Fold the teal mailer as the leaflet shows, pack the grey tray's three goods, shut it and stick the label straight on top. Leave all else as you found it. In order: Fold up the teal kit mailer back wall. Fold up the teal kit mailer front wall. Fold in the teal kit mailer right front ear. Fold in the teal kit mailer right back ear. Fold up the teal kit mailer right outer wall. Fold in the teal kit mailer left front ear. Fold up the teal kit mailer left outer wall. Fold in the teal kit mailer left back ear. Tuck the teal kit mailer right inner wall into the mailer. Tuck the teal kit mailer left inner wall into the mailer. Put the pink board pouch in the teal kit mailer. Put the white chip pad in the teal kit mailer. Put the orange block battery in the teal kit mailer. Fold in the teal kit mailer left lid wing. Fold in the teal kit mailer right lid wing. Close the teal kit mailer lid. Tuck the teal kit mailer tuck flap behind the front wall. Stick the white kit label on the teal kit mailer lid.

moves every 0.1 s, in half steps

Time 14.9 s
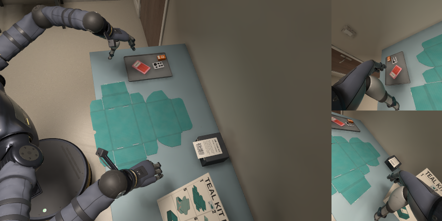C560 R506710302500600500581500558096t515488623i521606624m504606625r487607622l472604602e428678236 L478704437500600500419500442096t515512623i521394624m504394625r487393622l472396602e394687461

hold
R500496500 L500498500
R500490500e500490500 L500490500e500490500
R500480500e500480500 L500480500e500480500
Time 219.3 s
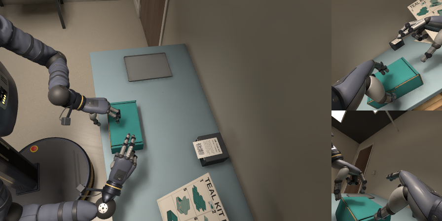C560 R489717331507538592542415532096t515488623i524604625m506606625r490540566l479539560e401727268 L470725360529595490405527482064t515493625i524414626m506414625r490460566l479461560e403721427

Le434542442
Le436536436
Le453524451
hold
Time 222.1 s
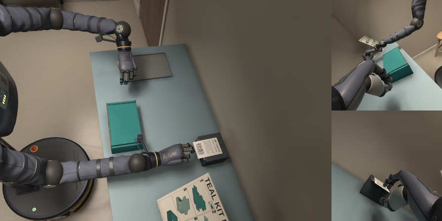C560 R554735334574564520562423516031t515524624i524570625m506570625r490540566l478539559e426726305 L481723411498596474471525593000t515464624i524450625m506450625r490460566l479461560e403692466

Lt500495500
Lt500495500
Lt500499500i500501500
Lt501491497i499505498m500504498r500500499l500500499
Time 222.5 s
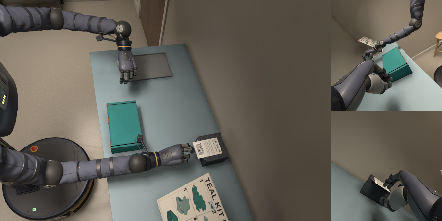C560 R554735334574564520562423516031t515524624i524570625m506570625r490540566l478539559e426726304 L481723411498597474472524593000t515460625i524449626m506450625r490460566l479461560e403692466

R512500503t500504500i500495500m500495500 Lt502479491i497511495m499510494r500500497l500500497
R529500507 Lt502476489i497511495m499511494l501500497
R543502511t501503500i500498500m500499500 Lt501486494i498506497m499506497r500500497l501499497
R547502512t501513497i499494498m500495498r500500498l501500499 Lt500497499i499502500m499501500r500500497l501499497
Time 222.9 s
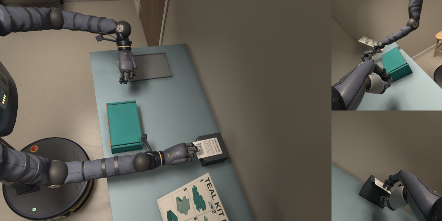C560 R559735336574564520562423516024t515527624i524566625m506566625r490540566l478539559e432723304 L481723411498597474472524593000t516457623i524451625m507452624r491460563l479460557e403692466

R541502510t501503499i500498499m500498499r500500501l501500500 Lt500500499i499500500m499499500
R533500508t501508498i499495499m500495499r500500498l500500498 Lr500500497l500500498
R521498505t499494501i500503501m500502501r500500501l500500501 Lr499499499
R510498502
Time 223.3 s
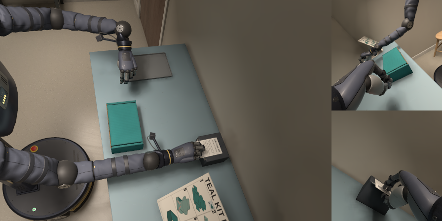C560 R567735337574564520562423516013t516534623i523562624m506563624r490540565l479539558e440719303 L481723411498597474472524593000t515460623i523452625m506451624r490460559l479460554e403692466

Rt499494502
Li501499500l500500501
Lr500499501
Li501498500m500501500
Rt500506500i500497500m500497500 Lt500497499
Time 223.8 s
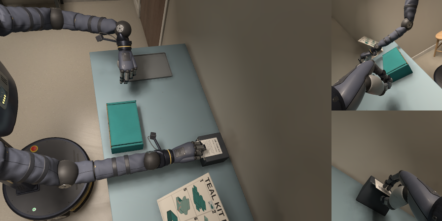C560 R567735337574564520562423516022t515528625i523565625m506566625r490540566l479539560e440718303 L481723411498597474472524593000t515460623i524452625m506451624r490459560l478460555e403692466

Ri500496500m500496500
Rt500506500i500496500m500496500
Rt500505500i500496500m500496500
Rt500505500i500496500m500496500
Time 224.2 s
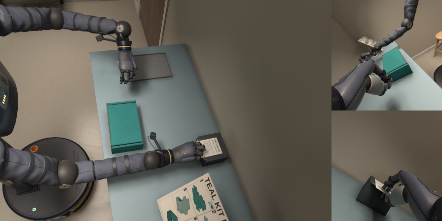C560 R567735337574564520562423516010t515536625i523560625m506560625r490540566l479539560e440719303 L481723411498597474472524593000t515460623i524452625m506451624r490458561l478460555e403692466

Rt500505500i500495500m500496500
Rt500506499i500497500m500501500
Rt500503499i500499500m500499500
Rt501508497i499496498m500496498r500500499l500500499 Lt500498499
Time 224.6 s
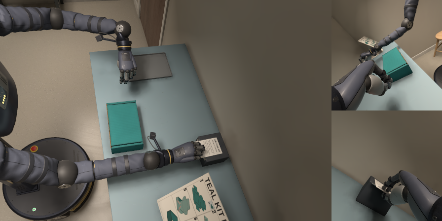C560 R567735337574564520562423516006t515539625i524559626m506560626r490540566l479539560e440719303 L481723411498597474472524593000t515460623i524452625m506451624r490458561l478460555e403692466

Ri499495498r500500498l500500498
Rt501506498i499495498r500500497l500500497
Rt501503499i499495498
Rt501504499i499494498m500495498r500501498l500501498
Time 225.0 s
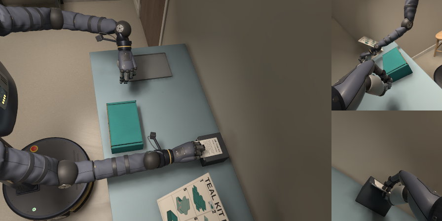C560 R567735337574564520562423516002t515542623i523558625m506559625r490540563l478539557e440719303 L481723411498597474472524593000t515461623i524452625m506452624r490458561l478460555e403692466

Rt501505499r500501498
Rt501506498i499493498m500494498r500501498l501501498
Rt501507498r500501498
R500504500t501507497i499492497m499493497r500501498l500500498
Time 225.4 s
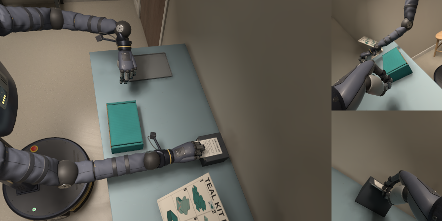C560 R567734337574564520562423516000t515543623i524558625m507559625r490541561l479540555e440718303 L481723411498597474472524593000t515461623i524452625m506452624r490458561l478460555e403692466

R498494500t501508497
R496482499t501508497i498491497m499492497r499500498l500500499
R484468496t501509496i498491497l500501499
R471454493t501511495r500501498
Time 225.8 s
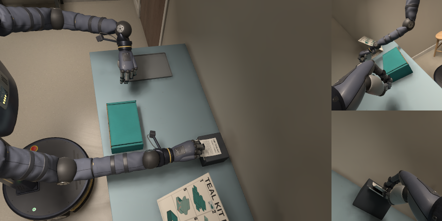C560 R565730337574564520562423516000t515544623i523554624m506555624r490542559l478541553e438720306 L481723411498597474472524593000t515461623i524452625m506452624r490458561l478460555e403692466

R455452489t501512495i499493497m500495497l500501499
R444450484t501514495i499493497m500495497e450524510
R438446482t502515494m500494497r500500499l501500499e449526489
R442446483i498492497e458522479 L500500498t500497499
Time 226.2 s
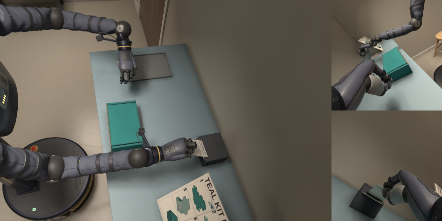C560 R553718334574564519562423516000t515544623i523554624m506555624r490543557l478542552e428724309 L481723411498597474472524593000t515461623i524452625m506452624r490458561l478460555e403692466

R464466489e475512483
R488488497e492504492
hold
Rt501515494m499493497r500501499l500500499
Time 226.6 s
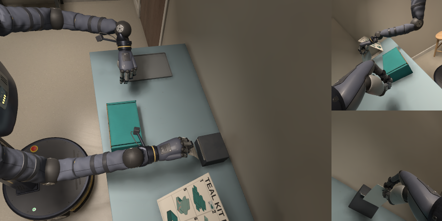C560 R550715333574564520562424516000t515544623i523554624m507555624r490542557l479541552e425726307 L481723411498597474472524593000t515461623i524452625m506452624r490458561l478460555e403692466

hold
hold
R498498500
hold
